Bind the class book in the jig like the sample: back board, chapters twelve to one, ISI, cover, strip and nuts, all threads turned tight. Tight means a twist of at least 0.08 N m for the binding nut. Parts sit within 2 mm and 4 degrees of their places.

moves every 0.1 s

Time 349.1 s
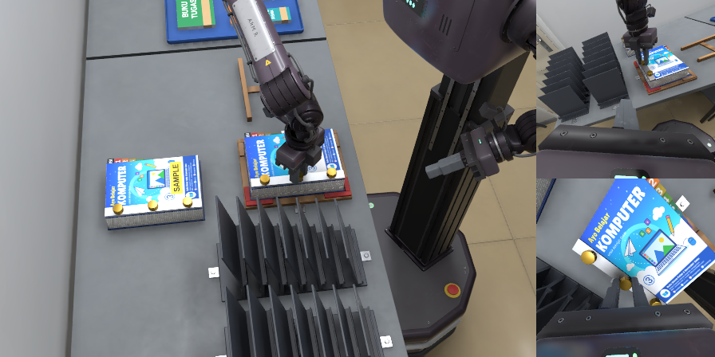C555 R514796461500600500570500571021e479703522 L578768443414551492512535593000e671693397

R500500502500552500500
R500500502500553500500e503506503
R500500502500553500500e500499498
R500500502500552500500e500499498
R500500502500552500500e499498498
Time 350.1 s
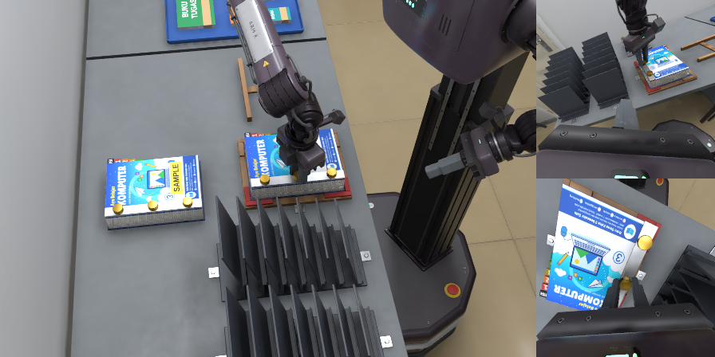C555 R514796461500600500556500417021e482708524 L577768443414551492512535593000e671693397

hold
hold
R501500502500500500510
hold
hold
hold
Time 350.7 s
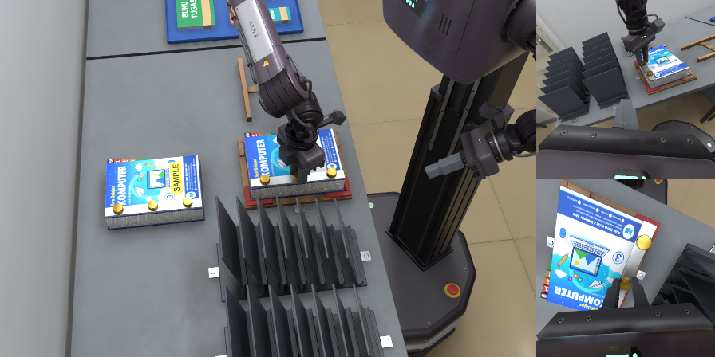C555 R514796461500600500555500417025e482708524 L578768443414551492512535593000e671693397

R500500501500499500500
hold
R500499500500488500500
R501499501500467500500
R501499501500452500500
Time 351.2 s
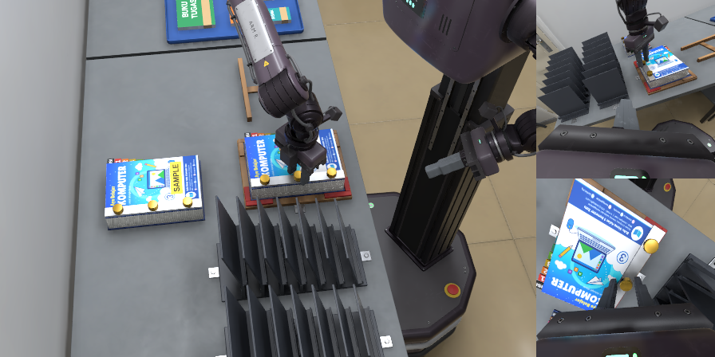C555 R514797461500600500573500432031e481707524 L577768443414551492512535593000e671693397

R500499501500448500500e494488493
R500500500500448500500
R500500500500448500500
R501499501500448500500
R501499501500447500500e495487492
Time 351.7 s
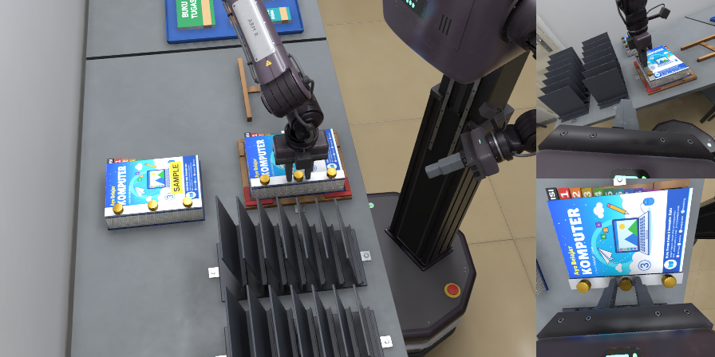C555 R514797461500600500597500524031e479702520 L577768443414551492512535593000e671693397

R501500501500447500500
R500499501500448500500
R500499501500448500500e496487492
R501499501500448500500
R500500501500448500500
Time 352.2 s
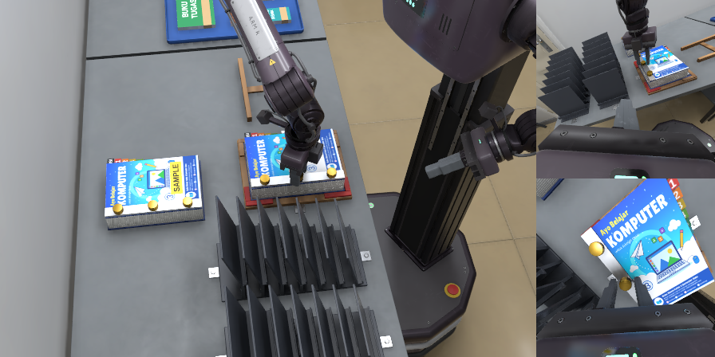C555 R514796461500600500532500595031e476695516 L577768443414551492512535593000e671693397

R500500501500448500500e497486490
R500499502500448500500
R501499501500448500500
R501500501500448500500e499486488
R501499501500447499500
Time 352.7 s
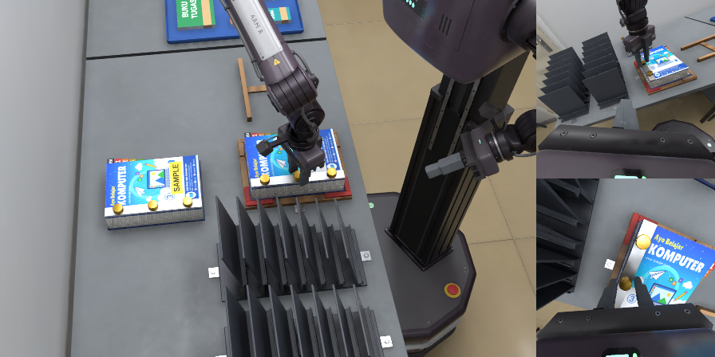C555 R514797461500600500438500578031e475687510 L577768443414551492512535593000e671693397

R500499501500447500500
R500499501500448500500e501483486
R500500501500448500500e501490491
R500500501500448500500e500496497
R500500502500448500500e500500500
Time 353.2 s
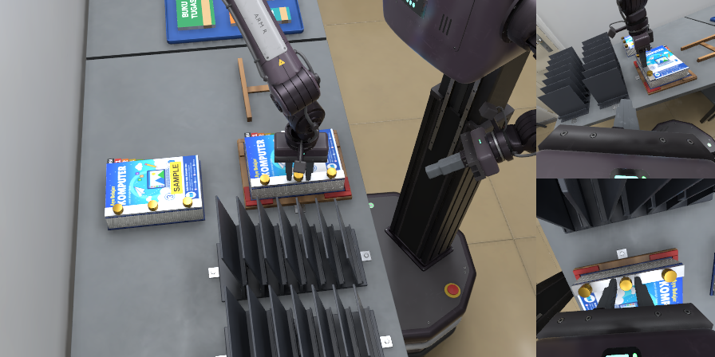C555 R514797461500600501401500489031e476681504 L578768443414551492512535593000e671693397

R500499501500448500500e500500500
R500499501500460499500e499503504
R500499501500481499500
hold
R501500501
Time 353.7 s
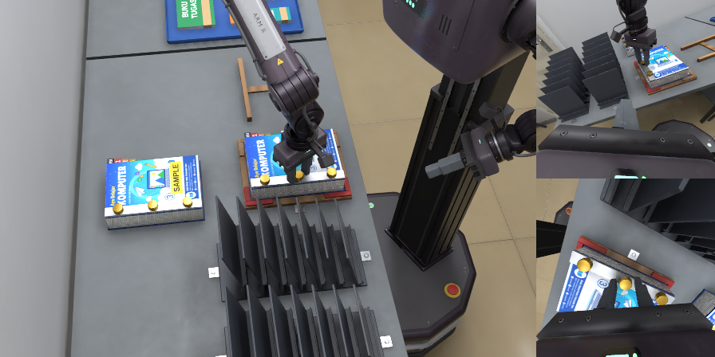C555 R514796461500600501422501438031e475681505 L577768443414551492512535593000e671693397

R501500501
hold
R500499501499500500469
hold
hold
